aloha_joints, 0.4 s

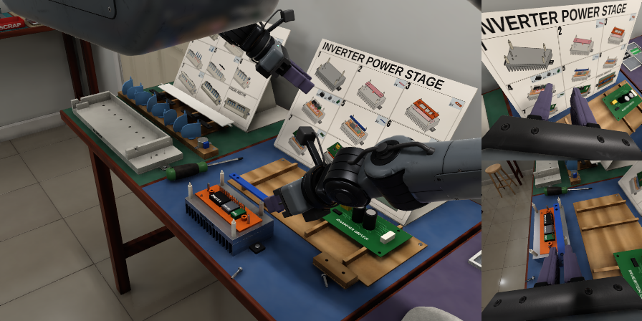R joints 36 45 -101 111 -6 -14 -146, 254 2 106, 12 76 -64, 99 -16 0, 14. L joints 76 53 -119 101 0 -9 -102, 549 170 207, 54 -55 -64, -71 -70 0, 34. Torso joints 593. Base. Camera -281 -431 601, 62 60 -51, 70 -72 -1
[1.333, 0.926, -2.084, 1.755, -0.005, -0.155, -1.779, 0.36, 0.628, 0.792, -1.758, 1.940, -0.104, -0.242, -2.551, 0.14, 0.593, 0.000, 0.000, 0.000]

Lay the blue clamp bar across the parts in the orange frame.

[1.333, 0.925, -2.084, 1.754, -0.004, -0.155, -1.779, 0.36, 0.581, 0.647, -1.785, 1.875, -0.045, -0.326, -2.571, 0.00, 0.593, 0.000, 0.000, 0.000]
